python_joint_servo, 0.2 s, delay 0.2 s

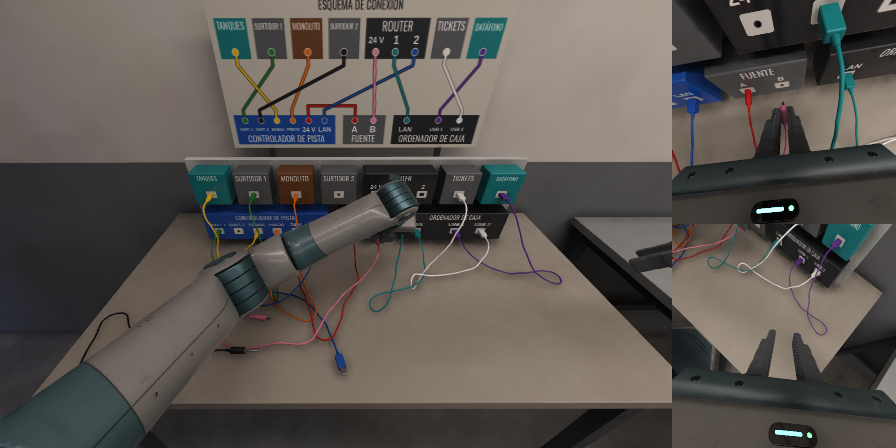R joints 109 96 -92 107 107 -75 -24, 504 -552 245, 47 33 -82, 58 -82 0, 30. L joints 68 -4 -66 74 29 -92 63, 761 -122 85, 57 0 -82, -1 -100 0, 12. Torso joints 648. Base. Head 0 36. Camera 140 -2 590, 81 0 -59, 0 -100 0
right.servo_j([1.898, 1.674, -1.601, 1.865, 1.871, -1.301, -0.413])
right.gripper.move(0.030)
left.servo_j([1.191, -0.077, -1.155, 1.292, 0.498, -1.605, 1.107])
left.gripper.move(0.012)
torso.move(0.648)
base.move(0.000, 0.000, 0.000)
head.move(-0.002, 0.628)

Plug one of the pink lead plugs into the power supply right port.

right.servo_j([1.898, 1.674, -1.601, 1.865, 1.872, -1.301, -0.415])
left.servo_j([1.203, -0.122, -1.150, 1.120, 0.488, -1.498, 1.057])
left.gripper.move(0.000)
